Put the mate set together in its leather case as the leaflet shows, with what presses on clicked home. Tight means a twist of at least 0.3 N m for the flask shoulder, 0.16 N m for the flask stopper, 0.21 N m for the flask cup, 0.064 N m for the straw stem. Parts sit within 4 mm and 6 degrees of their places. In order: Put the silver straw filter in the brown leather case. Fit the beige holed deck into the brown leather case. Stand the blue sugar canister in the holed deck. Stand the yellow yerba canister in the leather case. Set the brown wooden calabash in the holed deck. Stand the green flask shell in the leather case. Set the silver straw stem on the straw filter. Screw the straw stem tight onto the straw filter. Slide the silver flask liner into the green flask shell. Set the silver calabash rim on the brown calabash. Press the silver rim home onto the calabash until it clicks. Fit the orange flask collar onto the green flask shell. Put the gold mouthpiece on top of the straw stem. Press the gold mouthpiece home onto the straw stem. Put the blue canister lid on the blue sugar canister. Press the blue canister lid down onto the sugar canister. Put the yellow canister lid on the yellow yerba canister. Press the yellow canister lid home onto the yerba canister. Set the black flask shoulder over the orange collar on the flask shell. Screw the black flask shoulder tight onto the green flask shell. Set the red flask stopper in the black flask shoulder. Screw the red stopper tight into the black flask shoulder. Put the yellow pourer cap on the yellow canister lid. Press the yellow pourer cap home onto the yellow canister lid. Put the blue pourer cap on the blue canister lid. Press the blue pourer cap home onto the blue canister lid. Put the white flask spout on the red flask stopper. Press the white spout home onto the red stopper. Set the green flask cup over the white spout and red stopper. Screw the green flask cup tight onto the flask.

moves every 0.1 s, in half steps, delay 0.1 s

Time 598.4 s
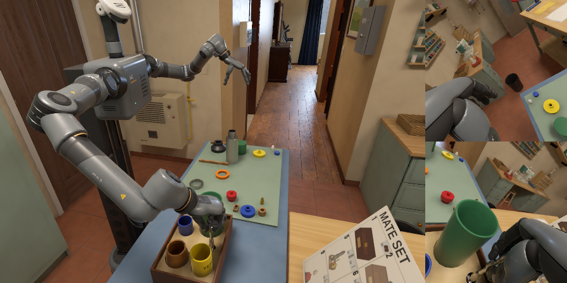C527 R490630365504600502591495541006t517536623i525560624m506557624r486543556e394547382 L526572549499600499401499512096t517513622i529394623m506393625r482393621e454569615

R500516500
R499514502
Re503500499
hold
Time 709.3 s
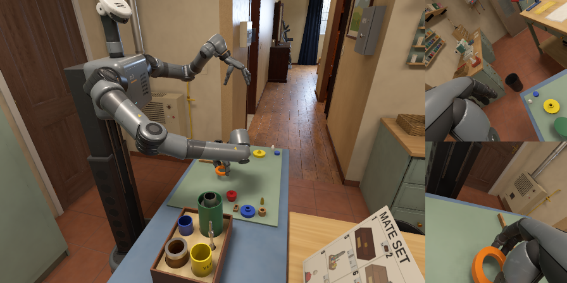C527 R501646465500600502451498587059t517506624i527581624m506581624r487540562e441581411 L526572549499600499401499512096t517513622i529394623m506393625r482393621e454569615

R487422413499532502500r500500497
R486426406499534502500
R487426404499534502500r500501497
R488430400499534502500
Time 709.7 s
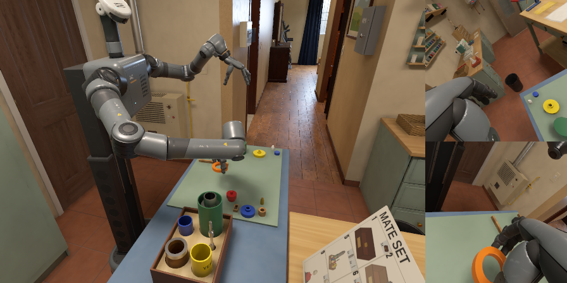C527 R498629444500600501474499597059t517506623i527581624m506581624r487540559e427573396 L526572549499600499401499512096t517513622i529394623m506393625r482393621e454569615

R487434398499534502500
R486440395499534502500m500491499r500501499
R485446392499536502500
R484452390499538502500
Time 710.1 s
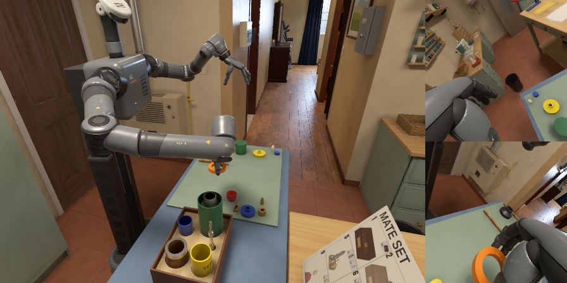C527 R495616421499600501501499600059t517506623i527581624m506581625r487542557e414563387 L526572549499600499401499512096t517513622i529394623m506393625r482393621e454569615

R485456388499540502500
R485464388499540502500
R485472392499540502500
R488486406499536502500
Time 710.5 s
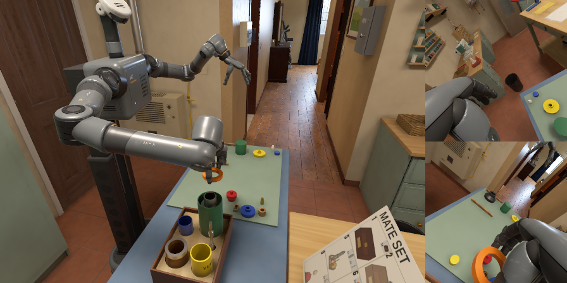C527 R492607396498600501532500595059t517506623i527581624m506581625r487542557e404555383 L526572549499600499401499512096t517513622i529394623m506393625r482393621e454569615

R489502423499528502500
R495516449499516502500
R498522475
R499516493
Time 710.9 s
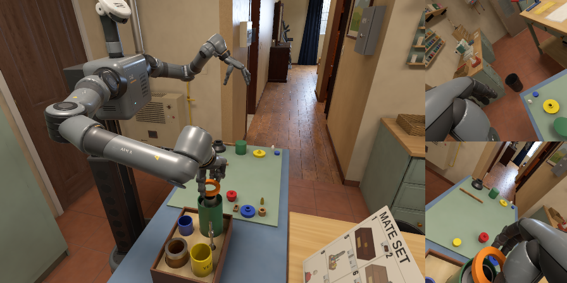C527 R490610384497600501544500590059t517506623i527581624m506581625r487542557e402554383 L526572549499600499401499512096t517513622i529394623m506393625r482393621e454569615

R500506500498500499500
R499500502
hold
hold
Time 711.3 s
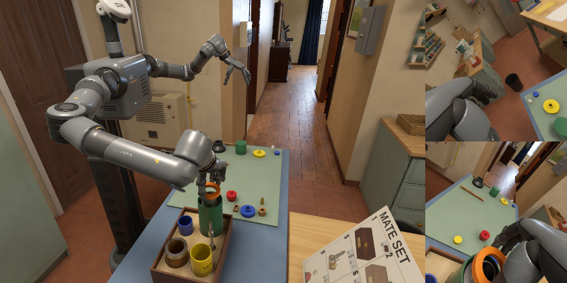C527 R490611384497600501544501590059t517506623i527581624m506581625r487542557e402554383 L526572549499600499401499512096t517513622i529394623m506393625r482393621e454569615

hold
R501510498499500497500
R501522498499500493500
R500530500
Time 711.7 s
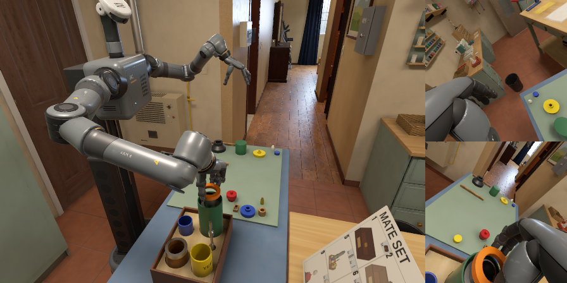C527 R490613384500600500544500590059t517506623i527581624m506581625r487542557e401555383 L526572549499600499401499512096t517513622i529394623m506393625r482393621e454569615

R497532501
R500522500
R501508498
hold
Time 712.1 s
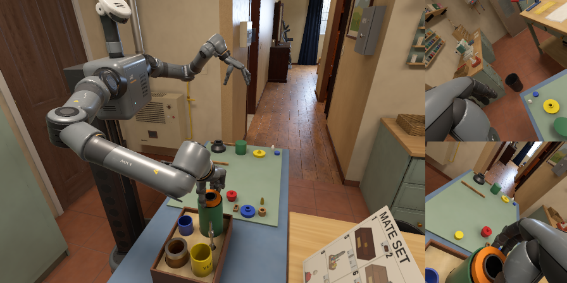C527 R490617384501600500544499590059t517506623i527581624m506581625r487542557e401557383 L526572549499600499401499512096t517513622i529394623m506393625r482393621e454569615

hold
R500502500t500509500i500496500m500496499
R500504500t500501500i500499500m500499500
Rt500499500i500501500m500501500
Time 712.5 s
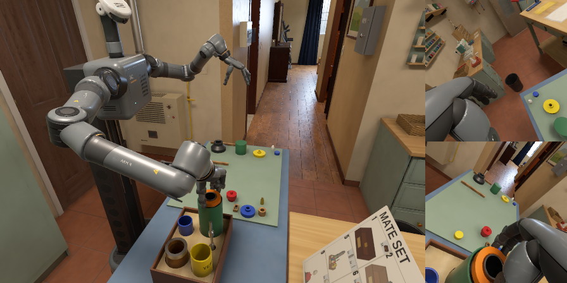C527 R490618384501600500544499590060t517505623i527581624m506581624r487542557e401557383 L526572549499600499401499512096t517513622i529394623m506393625r482393621e454569615

Rt500499500i500502500m500502500
Rt500499500i500503500m500503500
Rt500498500i500503500m500504500
Rt500492500i501510500m500513501r500499504
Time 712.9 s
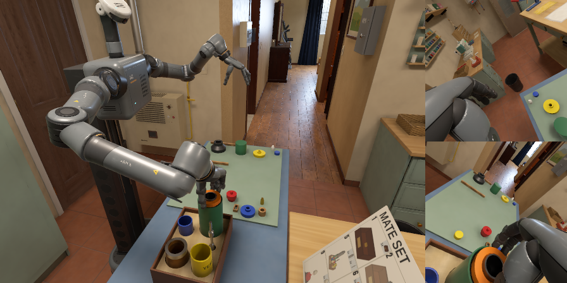C527 R490618384501600500544499590065t517503623i527584624m506583624r487542557e401557383 L526572549499600499401499512096t517513622i529394623m506393625r482393621e454569615

Rt500494500i501510500m500516500r500499505
Rt500498500m500515500r500499505
R500504500t500502500m500509499r500499505
Rm500499500r500499504
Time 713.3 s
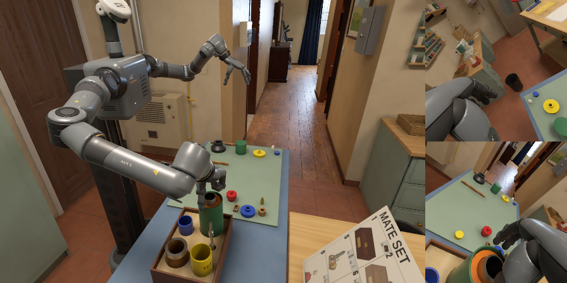C527 R490618384501600500544500590083t517498623i528594624m506600624r487540563e401557383 L526572549499600499401499512096t517513622i529394623m506393625r482393621e454569615

Rm500495500r500500503
Rm500495501
hold
R500486500r500500501
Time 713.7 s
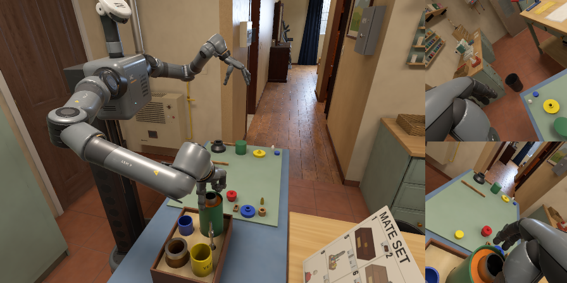C527 R490618384501600500544500590079t517499623i528594624m506595625r487540566e401557383 L526572549499600499401499512096t517513622i529394623m506393625r482393621e454569615

R500468500t500501500i500498500
R513456510500504500500t500507500i499492500m500494500
R532454526500510500500t500512500i499487500m500489500
R553466542500520500500t500513500i499487500m500488500
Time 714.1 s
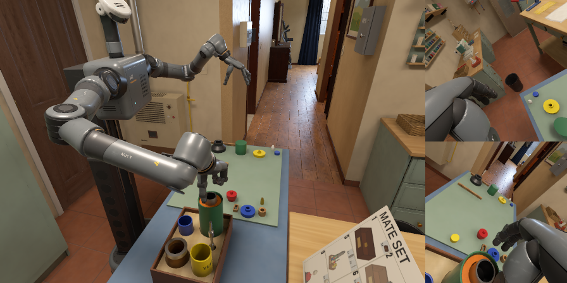C527 R493610386500600500548500588066t517505623i527586624m506589625r487540567e402554383 L525572549499600499401499512096t517513622i529394623m506393625r482393621e454569615

R575484558500530500500t500512500i499487500m500488500
R588504568500536500500t500511500i499488500m500488500
R591520570500538500500t500509500i500495500m500488500
R589534569501538498500t500508500i500496500m500494500
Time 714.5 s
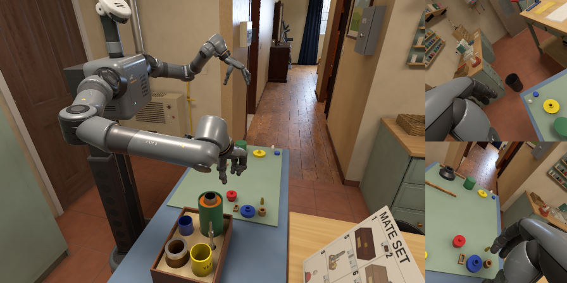C527 R512610400499600500568500573037t517519624i526572624m506574625r487540567e412558385 L526572549499600499401499512096t517513622i529394623m506393625r482393621e454569615

R586544568501534498500t500502500i500497500m500495500
R581556563501532498500t500503500
R576564559501532498500i500499500m500497499
R566572552500530500500t501508499i500497500m500496499r500500498
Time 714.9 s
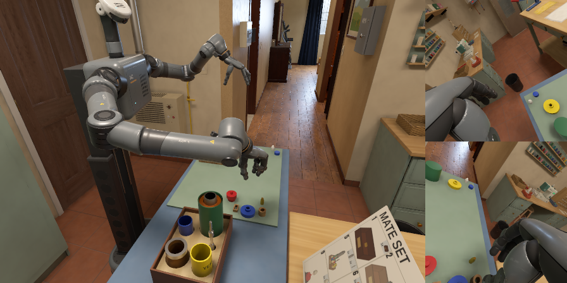C527 R530621414500600501585500553029t517523624i526569624m506569625r487540567e425564392 L526572549499600499401499512096t517513622i529394623m506393625r482393621e454569615

R553576544498526499500t500502500i500499500m500499500r500500499
R539580531499518497500t500499500i500501500m500501500r500500501
R526582521r500500501
R515574511i500501500
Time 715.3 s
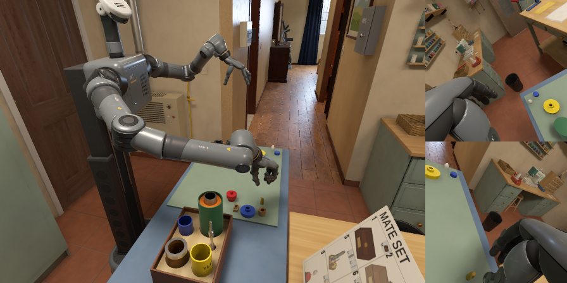C527 R539636421500600501591500541026t517526623i525569624m506568624r487540567e433570398 L526572549499600499401499512096t517513622i529394623m506393625r482393621e454569615

R506558505
R502534501498502499500
R498514499
R498502499500500500500
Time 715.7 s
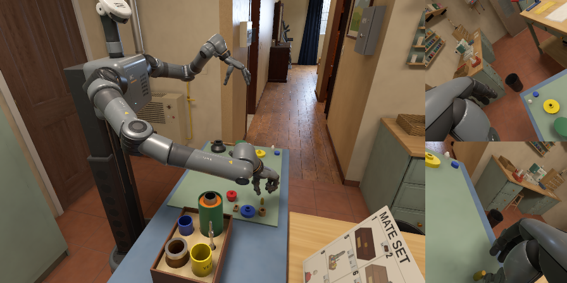C527 R541646422500600501591500541028t517524623i526569624m506569624r487540567e436576403 L526572549499600499401499512096t517513622i529394623m506393625r482393621e454569615

hold
hold
R498512499502500496500
R496528498504500491500
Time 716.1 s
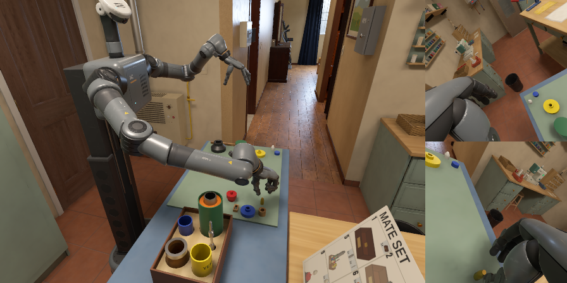C527 R540647422501600501591498541028t517524623i526569624m506569624r487540567e435577403 L526572549499600499401499512096t517513622i529394623m506393625r482393621e454569615

R496542498503500493500t500505500i500496500m500496500
R498548499
R499538502i500496500m500496500
R500522500t500504500i500496500m500496500
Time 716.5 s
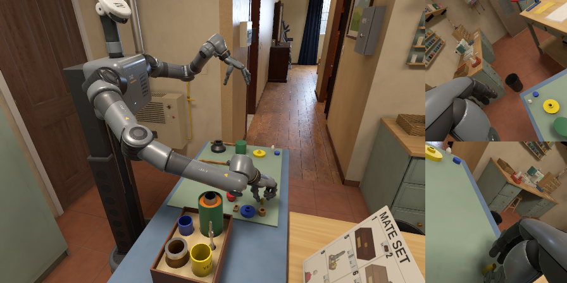C527 R540656422504600503591495541020t517529623i525565624m506565624r487540567e435583406 L526572549499600499401499512096t517513622i529394623m506393625r482393621e454569615

R500510500i500496500m500496500
Rt500504500i500495500m500496500
Rt500504500i500495500m500496500
Rt500504500i500495500m500496500
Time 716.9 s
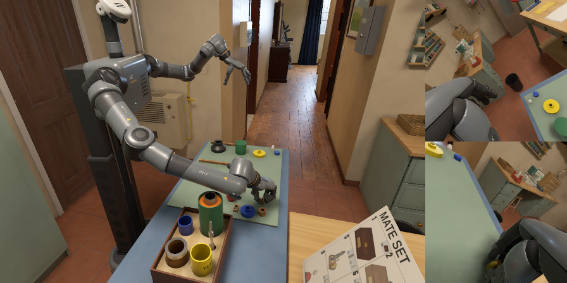C527 R540658422504600503591495541010t517533623i525560625m506560624r487540567e435583407 L526572549499600499401499512096t517513622i529394623m506393625r482393621e454569615

Rt500504500i500495500m500496500
Rt500499500i500500499m500495500
Rt500504499i500498499m500499499
R500488500t501510497i500495498m500498498r500500497
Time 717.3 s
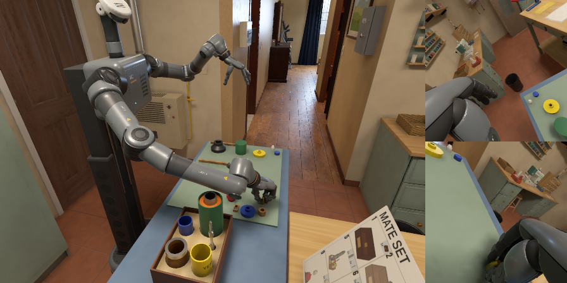C527 R540657422504600503591495541008t517533624i525558625m506556625r487540567e435583407 L526572549499600499401499512096t517513622i529394623m506393625r482393621e454569615

R498466499t501512496m500498498
R498438499r500500497
R498414499i500494498m500496498r500500497
R498404495m500495498r500500497
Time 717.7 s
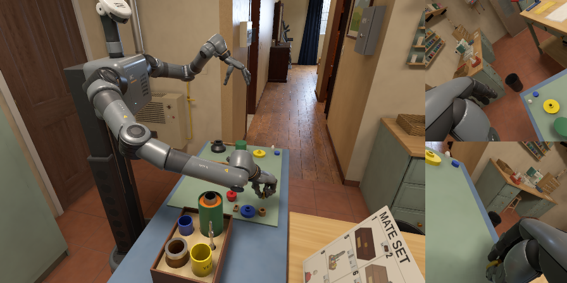C527 R540645422505600503591495541006t517535623i525558625m506558624r487540563e433576401 L526572549499600499401499512096t517513622i529394623m506393625r482393621e454569615

R497406488t502511497i499493498r500500497
R496410476t502513496m500494497r500500497
R492414464i499492498e484466477
R486420448r500501498e481472478
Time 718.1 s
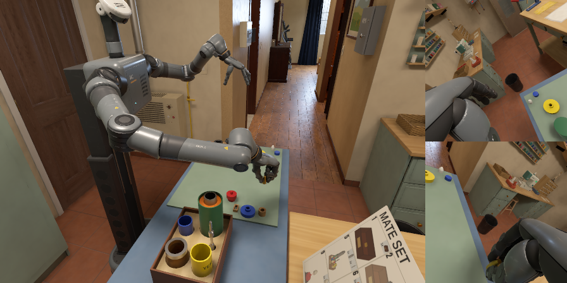C527 R539625417505600502591495541005t517536623i524558625m506557624r487540559e430567395 L526572549499600499401499512096t517513622i529394623m506393625r482393621e454569615

R481428430i499492497r500501498
R473438413
R465450398
R453462395m500495498r500501499
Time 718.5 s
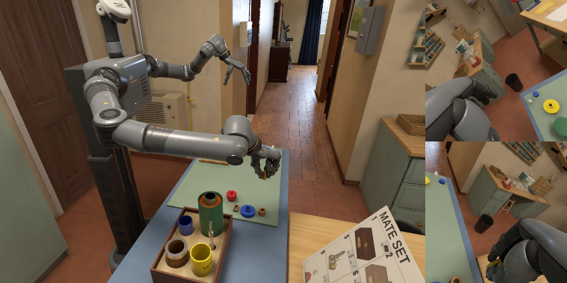C527 R533611398505600502591495541005t517535623i524558625m506557624r487541557e424561390 L526572549499600499401499512096t517513622i529394623m506393625r482393621e454569615

R439472402
R423484412501502498500
R410492422
R400500430
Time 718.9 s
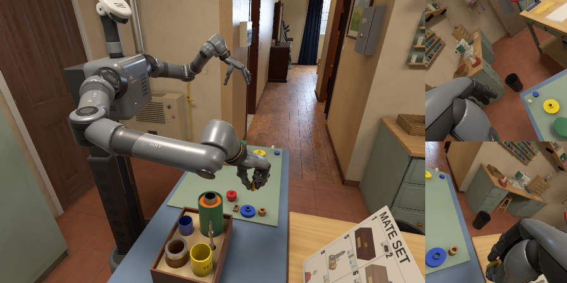C527 R517607378506600503591494540005t517536623i524558625m506557624r486542557e409557384 L526572549499600499401499512096t517513622i529394623m506393625r482393621e454569615

R394508439
R399520447
R411532455
R436538467
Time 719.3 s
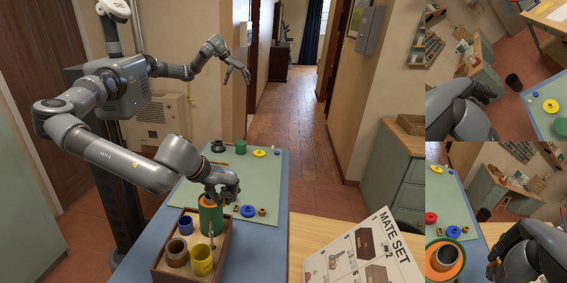C527 R495611366506600503591493540005t517536623i524558625m506557624r486542557e391550382 L525572549499600499401499512096t517513622i529394623m506393625r482393621e454569615

R464538482
R485528493
R496514498501500503500
hold
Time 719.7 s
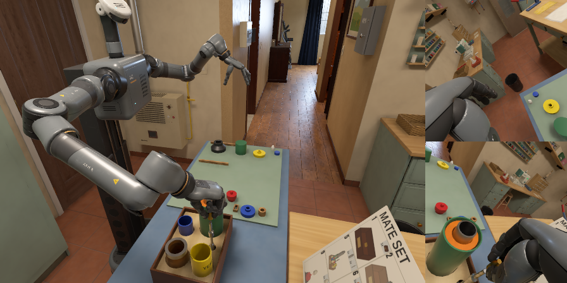C527 R490616364505600503591494540005t517536623i524558625m506557624r486542557e389551382 L526572549499600499401499512096t517513622i529394623m506393625r482393621e454569615

hold
R497500501501500498500
R496508500505500494500
R496518500510500492500
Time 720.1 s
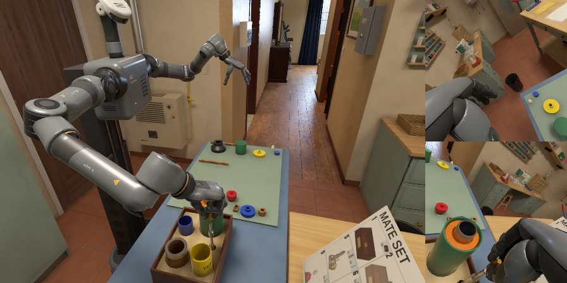C527 R490616364506600504591493540005t517536623i524558625m506557624r486542557e389551382 L526572549499600499401499512096t517513622i529394623m506393625r482393621e454569615

R498520499510500493500
R500518500
R502514501500500500500
R499514502
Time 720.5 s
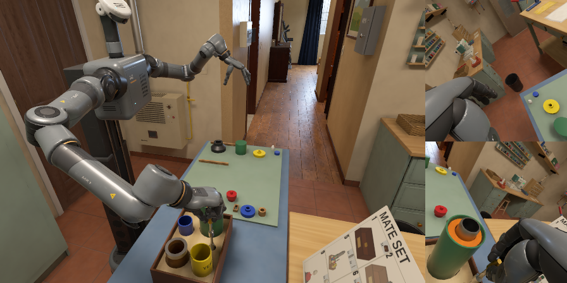C527 R490620364510599509591487540005t517536623i524557625m506557624r486542557e388556383 L526572549499600499401499512096t517513622i529394623m506393625r482393621e454569615

hold
hold
hold
R498504499
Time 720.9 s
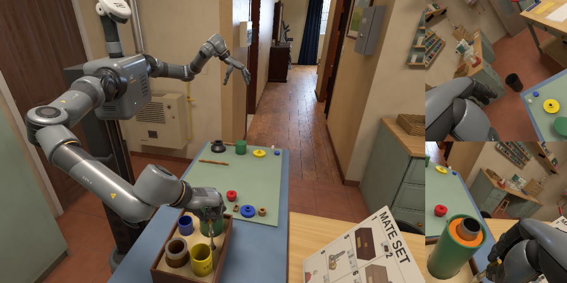C527 R490621364510599509591487540005t517536623i524557625m506557624r486542557e388557383 L525572549499600499401499512096t517513622i529394623m506393625r482393621e454569615

R497498501500500500500
R499484502497500501500
R501470503
R502476501
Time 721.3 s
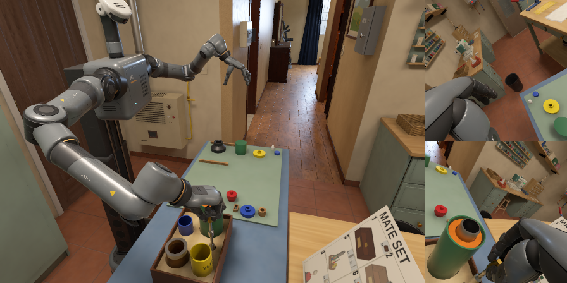C527 R490617365510599508591488540005t517536623i524557625m506557624r486542557e387553382 L526572549499600499401499512096t517513622i529394623m506393625r482393621e454569615

hold
hold
R500500500
R500502500
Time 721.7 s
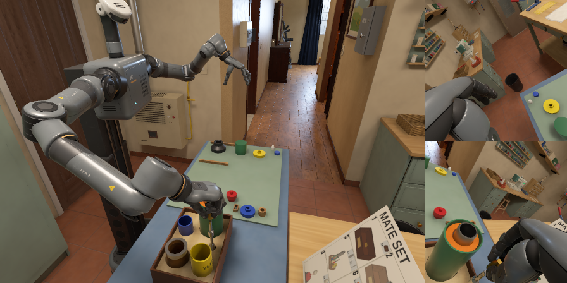C527 R490616365510599508591488540005t517536623i524557625m506557624r486542557e387553382 L526572549499600499401499512096t517513622i529394623m506393625r482393621e454569615

R500508500
R499516502
R499520502
R500518500
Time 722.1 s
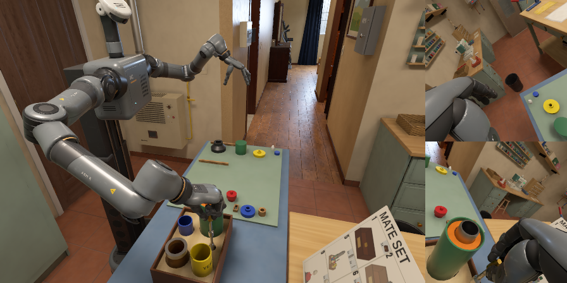C527 R490619365510599508591488540005t517536623i524557625m506557624r486542557e387555382 L526572549499600499401499512096t517513622i529394623m506393625r482393621e454569615

R500516500
R498514499
R498512499499500502500
hold
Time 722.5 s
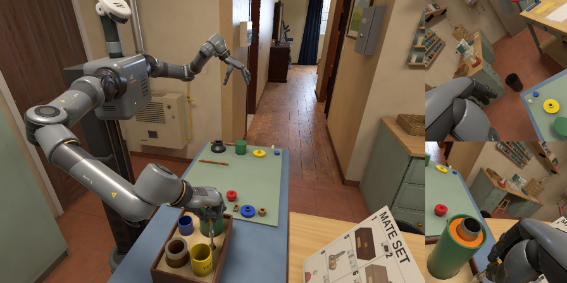C527 R490621365510599508591488540005t517536623i524557625m506557624r486542557e388556383 L525572549499600499401499512096t517513622i529394623m506393625r482393621e454569615

hold
Rt502516495i499491497m500494498r500501500
R498512499t503521492i499488495m500492496
R498516499t503521492m500491496
